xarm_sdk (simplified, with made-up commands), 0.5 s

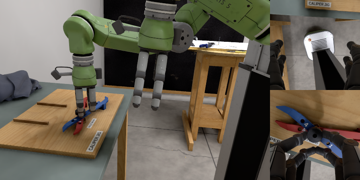R 462 -91 55, 0 -1 -100, 19 -98 1, 23, tips 17 -19 146, 18 20 146, -18 6 141, -18 -4 141. L 303 81 195, 6 -10 -99, -23 -97 9, 126, tips 18 74 147, 18 -74 147, -18 -74 147, -18 74 147. Base. Camera 396 509 349, -14 -93 -35, -99 13 4
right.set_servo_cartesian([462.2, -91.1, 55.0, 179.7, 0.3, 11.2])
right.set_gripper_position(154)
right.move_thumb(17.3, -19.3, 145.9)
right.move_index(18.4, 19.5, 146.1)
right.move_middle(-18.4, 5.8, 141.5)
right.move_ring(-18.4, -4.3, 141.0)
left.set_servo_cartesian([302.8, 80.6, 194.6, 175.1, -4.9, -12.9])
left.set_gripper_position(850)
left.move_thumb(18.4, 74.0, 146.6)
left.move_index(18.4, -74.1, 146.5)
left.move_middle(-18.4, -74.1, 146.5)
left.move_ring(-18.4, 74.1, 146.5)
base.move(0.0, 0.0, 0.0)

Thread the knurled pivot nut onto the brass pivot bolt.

right.set_servo_cartesian([470.7, -73.9, 54.2, 179.5, -0.1, -57.1])
right.set_gripper_position(52)
right.move_thumb(18.2, 7.3, 133.4)
right.move_index(19.4, -19.0, 125.6)
right.move_middle(-18.4, -15.3, 129.4)
right.move_ring(-18.4, 15.7, 129.0)
left.set_servo_cartesian([303.2, 80.6, 194.5, 175.1, -4.9, -12.9])
base.move(0.2, 0.1, 0.0)
